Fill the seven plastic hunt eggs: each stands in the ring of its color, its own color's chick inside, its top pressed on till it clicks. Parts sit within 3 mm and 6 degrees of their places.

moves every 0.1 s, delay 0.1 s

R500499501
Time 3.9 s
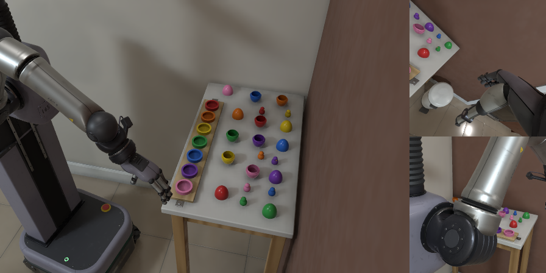C544 R466688397500600500591500459080t513490603i518589604m503590605r489590602e384612435

B502503502
B508511506
B516522513
B524533519
B530542524
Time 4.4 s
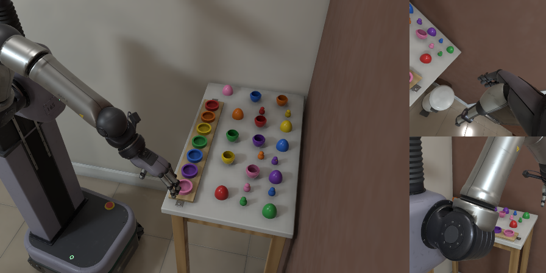C544 R474688403500600500592500461080t513490603i518589604m503590605r489590602e390612438

B535548528
B537552531
B538553531
B536551530
B534546528
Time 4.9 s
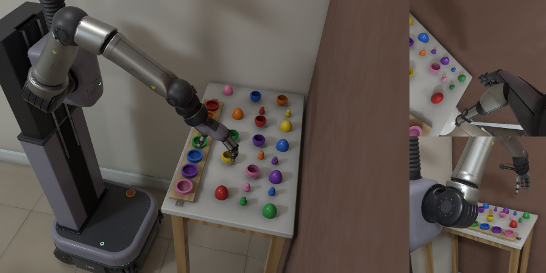C544 R511688433500600500596500471080t513490603i518589604m503590605r489590602e421612458

B529540524
B523531518
B515521512
hold
hold
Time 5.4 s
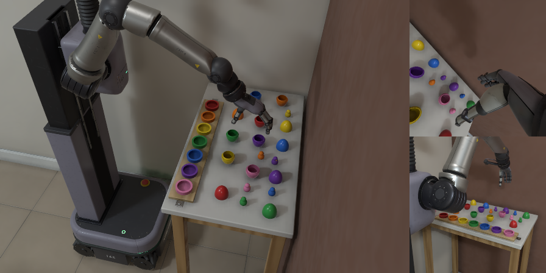C544 R533688456499600500597501478080t513490603i518589604m503590605r489590602e444612476

hold
hold
hold
hold
hold
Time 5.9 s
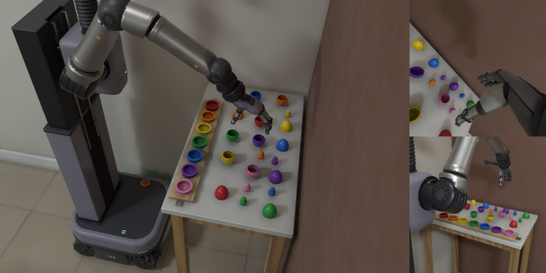C544 R533688455500600500597500477080t513490603i518589604m503590605r489590602e444612476

hold
hold
Rr500499500
Ri501500500r500485501
Ri502500500m501500500r501459492
Rm502500500r502447467
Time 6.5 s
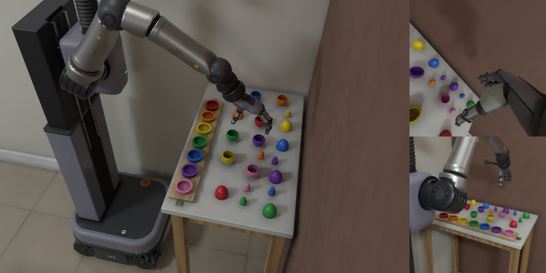C544 R532688455500600500597500477080t513490603i518589604m503590605r489586603e444612476

Rr502462457
Rr502483465
hold
Rr500499494
R500501501t500503501i500495501m500497500r500501496
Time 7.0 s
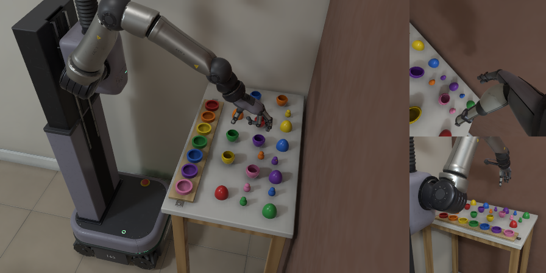C544 R532688455500600500597500477080t513490603i520589604m505590605r492533560e444612476

R502511501500499500500t500511501i500486501m500488500r500501497
R504525500500498500500t500511501i500486501m500488500
R508542500t500512500i500496500m500488500
R510556499500497500500t500503500i500497500m500495500
R511564499500497500500t500502500i500499500m500499500
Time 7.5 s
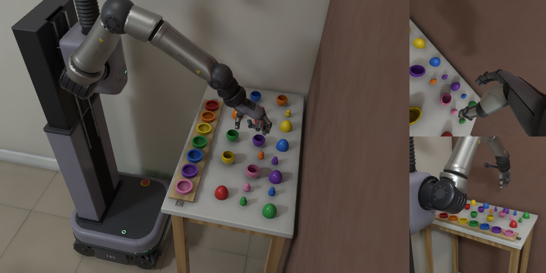C544 R534694455500600500598500479063t513501605i520576606m505577605r492534556e447615474

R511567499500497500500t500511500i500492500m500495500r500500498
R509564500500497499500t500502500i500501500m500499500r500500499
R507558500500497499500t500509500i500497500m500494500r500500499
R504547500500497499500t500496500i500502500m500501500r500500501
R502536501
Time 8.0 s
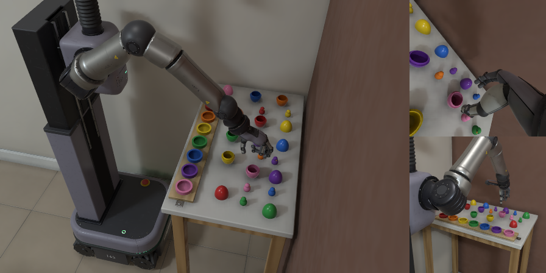C544 R538719454500600500599500483053t513508605i520573606m505573605r492534555e459627468

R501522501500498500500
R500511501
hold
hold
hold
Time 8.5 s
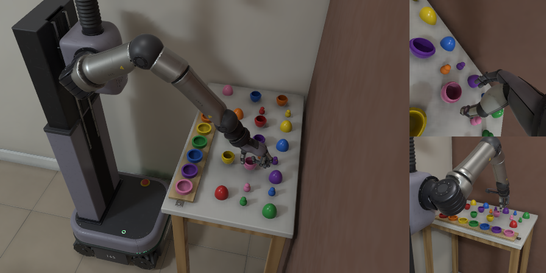C544 R539729454500600500599501486056t513505605i520574606m505574605r492534556e462634464

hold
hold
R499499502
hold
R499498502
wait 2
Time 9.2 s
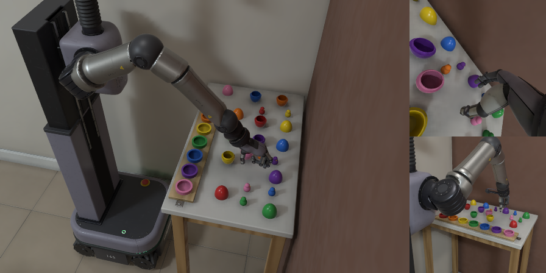C544 R539729454500600501599500486056t513505605i520574606m505574605r492534556e462634464

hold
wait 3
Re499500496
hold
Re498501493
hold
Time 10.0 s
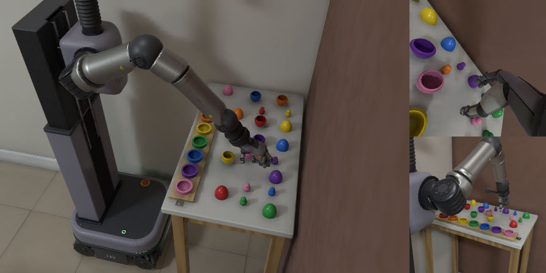C544 R539729454500600500599501486056t513505605i520574606m505574605r492534556e462634464

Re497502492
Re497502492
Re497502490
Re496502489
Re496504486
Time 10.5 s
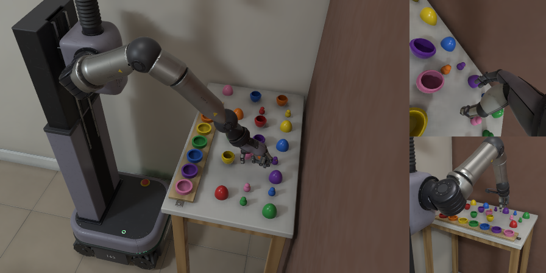C544 R539729454500600501599500486056t513505605i520574606m505574605r492534556e461634461

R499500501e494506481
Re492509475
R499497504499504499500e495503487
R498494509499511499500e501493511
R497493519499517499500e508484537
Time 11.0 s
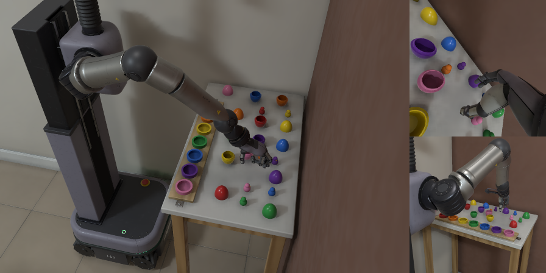C544 R538729454499600501599501485056t513505605i520574606m505574605r492534556e459636454

R495494528500521500500e511481553
R494496534500522500500
R493497536500522500500
R493500535500523500500
R494501532500523500500
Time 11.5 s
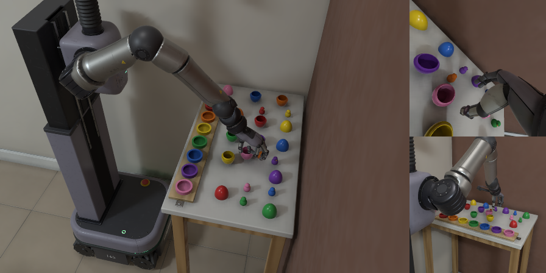C544 R537727464500600500592500461056t513505605i520574606m505574605r492534556e462630471

R494505526500523500500
R496507519500522500500
R497507511500518500500
R498505506
hold
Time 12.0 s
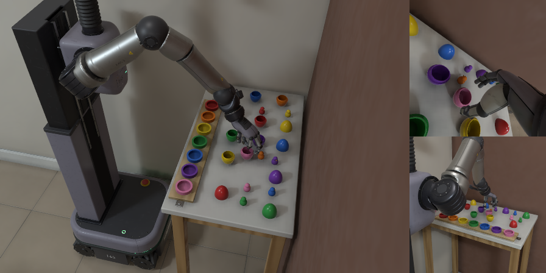C544 R535729474500600500576500435056t513505605i520574606m505574605r492534556e465631483

hold
hold
R499501501
R499509501
R499517501e507511504
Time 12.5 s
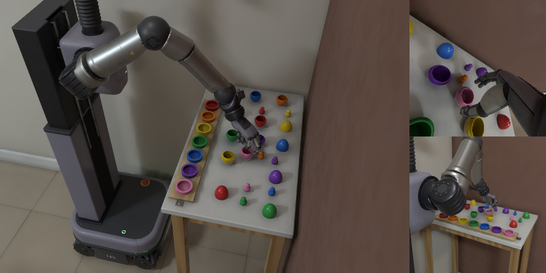C544 R535730474500600500573500432056t513505605i520574606m505574605r492534556e465632484

R499520501e508513504
R500517500t500503500i500497500m500496500
R500511500t500511500i500490500m500488500
R500506500i500490500m500488500
Rt500510500i500490500m500488500
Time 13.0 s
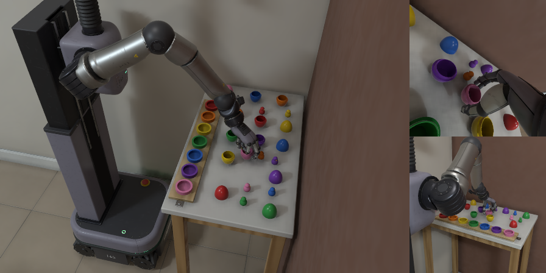C544 R535736474500600500573500432044t513510605i520568606m505567606r492534556e468636485

R499498501t500499500m500500499
R498487500t500501499i500499499m500499499
R495474498t500506499i500498499m500497499r500500499
R485462490t501512498i500497499m500495499r500500497
R472459481t501508499m500496499e471461489
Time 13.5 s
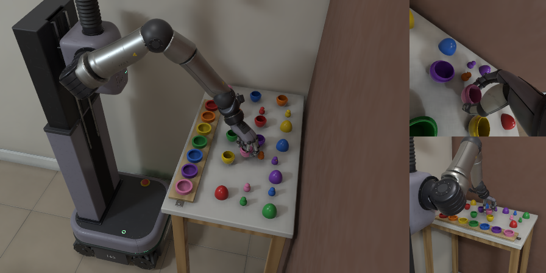C544 R535733474500600500573500432038t513512604i520563605m505563605r492534555e467634485

R458468472t500509499i500496500m500495499e468461492
R448480465i499495500m500494499r500500498e470466498
R443490462t500510499r500500498e473472502
R441496460t501511499i499495499m500493499r500500498e474477490
R440499459i500495499r500500498
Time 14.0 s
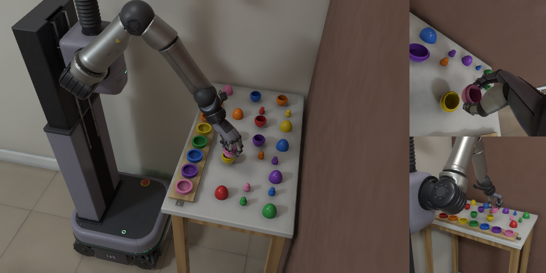C544 R518723462501600500573500432037t513513604i520562606m505562605r492534551e456620483

R439500459500501501500r500500498
R439500459t501512498m500494498r500500498
R441501461r500501498
R446505465e460498445
R454510471e466504451
